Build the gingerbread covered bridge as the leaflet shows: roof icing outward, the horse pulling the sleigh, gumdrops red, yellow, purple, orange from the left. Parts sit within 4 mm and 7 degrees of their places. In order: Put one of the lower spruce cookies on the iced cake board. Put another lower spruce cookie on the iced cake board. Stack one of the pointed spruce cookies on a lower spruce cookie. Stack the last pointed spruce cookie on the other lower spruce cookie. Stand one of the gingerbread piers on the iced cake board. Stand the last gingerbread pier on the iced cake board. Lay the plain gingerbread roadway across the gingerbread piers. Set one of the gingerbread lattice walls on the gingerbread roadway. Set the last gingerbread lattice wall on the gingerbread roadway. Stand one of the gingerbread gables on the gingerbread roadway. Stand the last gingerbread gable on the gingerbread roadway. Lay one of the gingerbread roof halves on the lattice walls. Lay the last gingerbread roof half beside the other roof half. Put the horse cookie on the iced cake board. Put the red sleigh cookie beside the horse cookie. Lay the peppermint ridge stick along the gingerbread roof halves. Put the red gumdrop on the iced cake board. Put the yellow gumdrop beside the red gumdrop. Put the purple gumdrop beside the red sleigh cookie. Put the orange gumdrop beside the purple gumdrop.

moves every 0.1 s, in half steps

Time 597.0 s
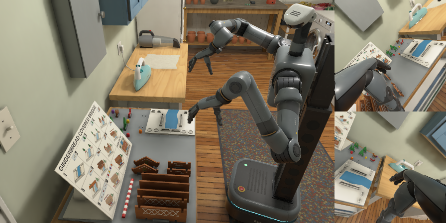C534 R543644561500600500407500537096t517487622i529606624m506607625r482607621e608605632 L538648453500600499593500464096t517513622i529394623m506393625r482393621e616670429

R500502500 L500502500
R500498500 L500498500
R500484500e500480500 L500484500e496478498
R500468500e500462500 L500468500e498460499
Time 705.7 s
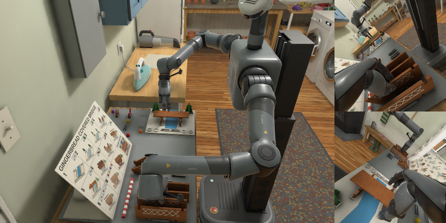C534 R496682541501600500494501400075t517501624i528592625m506593625r487540567e559618628 L493693390500600500493500400002t516462624i524444625m506444625r487460560e576636385

R501440587 Lr500499497
R502440590e529456513
R500438589500502500500 L504502500
R499438586 Lr500499499
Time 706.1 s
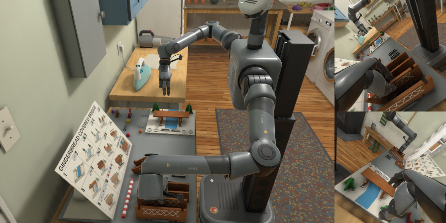C534 R496668560500600500492500400075t517501624i528592625m506593625r487540567e572605633 L493693390500600500493500400002t516462624i524444625m506444625r487459558e576636386

R501444582
R501450573
R502462556
R502476538500502500500
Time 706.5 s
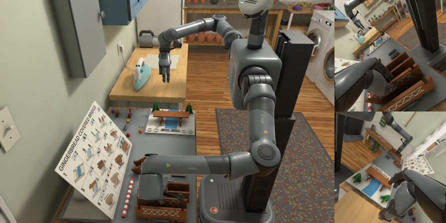C534 R496657575500600500492500400075t517501624i528592625m506593625r487540567e579598634 L493693390500600500493500400002t516462624i524444625m506444625r487458557e576636386

R503488520
hold
hold
hold
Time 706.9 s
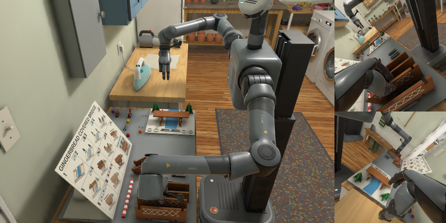C534 R495656578500600500491500400075t517501624i528592625m506593625r487540567e580597635 L493693390500600499493500400002t516462624i524444625m506444625r487458557e576636386

L504484500
L504466500
L505448503
L507434508500500500500
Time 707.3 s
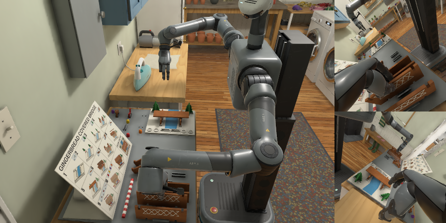C534 R495656578500600500491500400075t517501624i528592625m506593625r487540567e580597634 L493684391500600499493499400002t516462624i524444625m506444625r487458557e577633385

L508424532
L510428562
R504500502 L510454590e487494500
L513482610e485504503
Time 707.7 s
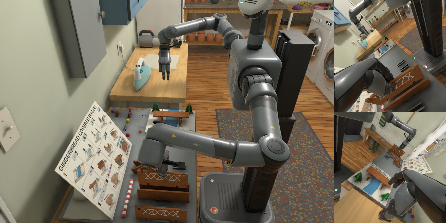C534 R495656578500600500491500400075t517501624i528592625m506593625r487540567e580597635 L494672406500600499492499400002t516462624i524444625m506444625r487458557e579629383

L513496614e478512506
L512502616e470518509
L513504619e463518510
L513502619
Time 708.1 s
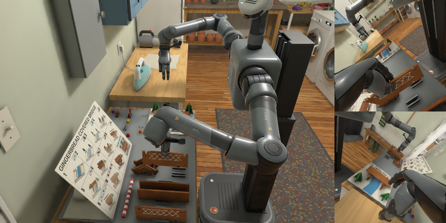C534 R495656578500600500491500400075t517501624i528592625m506593625r487540567e580597635 L496672432501600498492499400002t516462624i524444625m506444625r487458557e579631384

L512502616
L512502616
L511502618
L510502617
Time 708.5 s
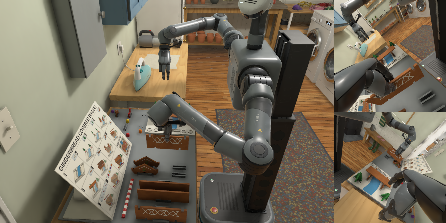C534 R495656578500600500491500400075t517501624i528592625m506593625r487540567e580597635 L497672457501600499493499400002t517462623i524444625m506444625r487458557e571634386

L510500617
L511500618
L511502618
L511502618501502503500
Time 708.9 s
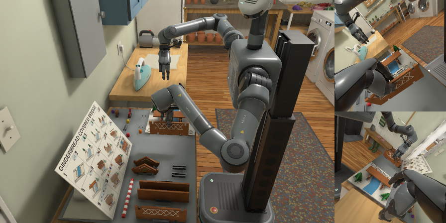C534 R495656578500600500491500400075t517501624i528592625m506593625r487540567e580597635 L499673483501600499493499400002t517462623i524444625m506444625r487458557e557641393

L511502618
L510502619
L510502619
L511502618
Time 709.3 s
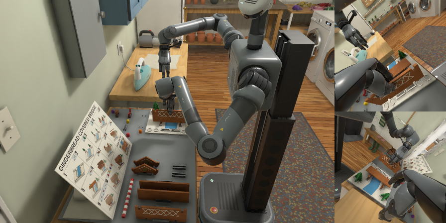C534 R495656578500600500491500400075t517501624i528592625m506593625r487540567e580597635 L500673509501600499492499400002t517462623i524444625m506444625r487458557e542647408

L510502617
L510502617m500507496r500499499
L511504610
L510506599
